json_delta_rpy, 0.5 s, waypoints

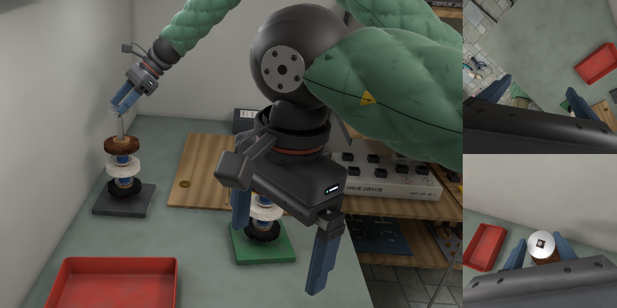R 662 -915 328, 70 -12 -70, -16 -99 0, 55. L 825 -125 475, 0 0 -100, 0 -100 0, 110. Base. Camera 1091 112 777, -56 -68 -48, -79 61 6

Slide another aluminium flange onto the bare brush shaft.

{"right": {"position": {"x": -0.5, "y": 0.2, "z": -41.3}, "rotation": {"roll": 0.0, "pitch": 0.0, "yaw": -0.1}, "grip": 0.41}, "left": {"position": {"x": -0.1, "y": 0.3, "z": 0.0}, "rotation": {"roll": -0.1, "pitch": -0.1, "yaw": 0.0}}}
